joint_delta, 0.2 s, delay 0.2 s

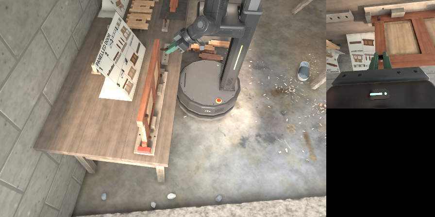R joints -83 42 99 -61 53 128, 307 474 1026, 70 -1 -71, 2 100 0, 13. Torso joints 527. Base. Camera 221 1365 1849, 8 -55 -83, -99 -11 -2

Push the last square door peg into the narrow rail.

R511499489517497476487 B500500500
